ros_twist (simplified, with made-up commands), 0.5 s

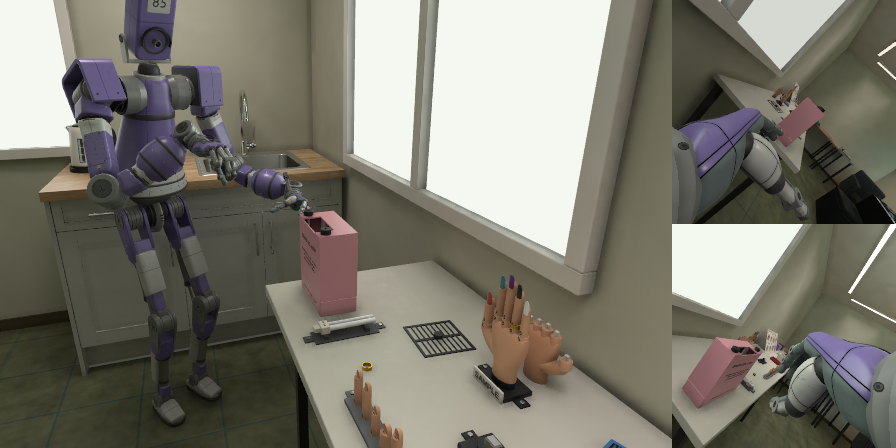R 475 -62 307, 57 -10 -82, 81 -14 58, 38, tips 15 20 124, 24 73 126, 6 73 125, -10 40 66. L 440 207 125, 17 -97 -17, -99 -17 -1, 96, tips 15 12 123, 21 -106 124, 4 -106 125, -13 -107 122. Base. Camera 1509 -855 607, -59 74 -33, 78 63 0

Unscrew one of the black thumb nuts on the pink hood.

right_twist: {linear: {x: 0.000, y: 0.000, z: 0.000}, angular: {x: 0.00, y: 0.00, z: 0.00}}
right_gripper: {position: 0.038}
right_thumb: {thumb_x: 0.000, thumb_y: 0.000, thumb_z: 0.000}
right_index: {index_x: 0.000, index_y: 0.000, index_z: 0.000}
right_middle: {middle_x: 0.000, middle_y: 0.000, middle_z: 0.000}
right_ring: {ring_x: 0.000, ring_y: 0.000, ring_z: 0.000}
left_twist: {linear: {x: 0.000, y: 0.000, z: 0.000}, angular: {x: 0.00, y: 0.00, z: 0.00}}
left_gripper: {position: 0.096}
left_thumb: {thumb_x: 0.000, thumb_y: 0.000, thumb_z: 0.000}
left_index: {index_x: 0.000, index_y: 0.000, index_z: 0.000}
left_middle: {middle_x: 0.000, middle_y: 0.000, middle_z: 0.000}
left_ring: {ring_x: 0.000, ring_y: 0.000, ring_z: 0.000}
cmd_vel: {linear: {x: 0.022, y: -0.044}, angular: {z: 0.064}}
